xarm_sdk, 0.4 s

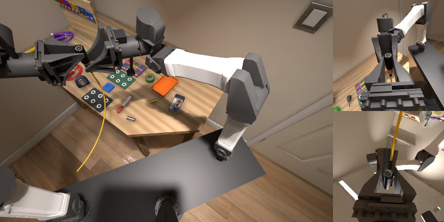R 388 80 406, -8 99 14, -98 -5 -20, 33. L 376 79 459, -1 -97 -25, -98 6 -17, 22. Camera 16 -23 689, 46 -17 -87, -35 -94 0
right.set_servo_cartesian([387.6, 79.7, 406.0, -55.0, 75.9, 38.6])
right.set_gripper_position(373)
left.set_servo_cartesian([375.8, 78.7, 459.4, -145.9, -72.3, -126.1])
left.set_gripper_position(249)

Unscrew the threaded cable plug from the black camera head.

right.set_servo_cartesian([386.7, 79.1, 403.4, -67.1, 76.4, 38.5])
right.set_gripper_position(157)
left.set_servo_cartesian([376.2, 78.8, 459.4, -145.3, -72.2, -126.6])
left.set_gripper_position(135)
